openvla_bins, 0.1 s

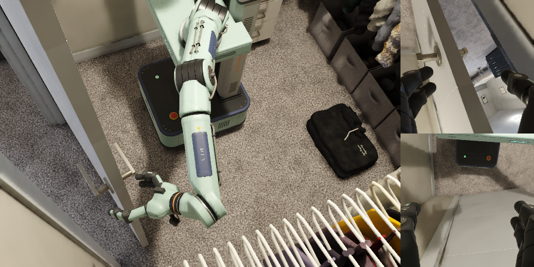R -401 -624 1353, -5 43 90, 38 84 -38, 152, tips 0 -92 177, 15 90 178, -15 90 178. L -209 184 1173, -81 -2 58, -48 58 -66, 114, tips 0 69 177, 15 -67 179, -15 -67 179. Camera 2197, 5 -43 -90

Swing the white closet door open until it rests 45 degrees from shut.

128 128 128 128 128 128 255 128 128 128 128 128 128 128 128 128 125 124 130 128 128 128 181 128 125 128 128 130 127 128 130 127
